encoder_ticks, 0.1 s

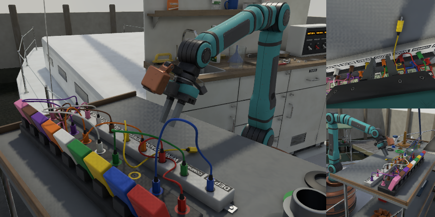R joints 17 -2 106 -2 45 3, 714 -198 96, 49 -16 -86, 33 95 0, 28. Camera 1389 131 436, -83 -42 -37, -46 89 0
2236,2022,3254,2031,2561,2086,28

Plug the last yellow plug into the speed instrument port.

2196,2051,3203,1996,2718,2205,29
